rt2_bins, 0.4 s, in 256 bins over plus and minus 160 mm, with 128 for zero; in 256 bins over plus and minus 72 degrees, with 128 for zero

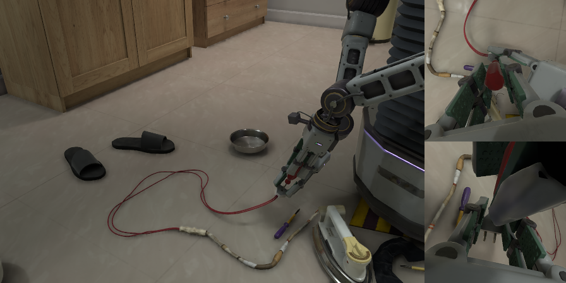R 482 -207 105, 80 3 -59, 30 -88 37, 33. L 472 -174 185, 17 -33 -93, -63 -76 15, 24. Camera 1084 489 756, -41 -77 -49, -88 48 -2

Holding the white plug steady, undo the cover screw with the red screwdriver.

0 128 128 128 128 128 128 253 127 127 128 122 148 179 255
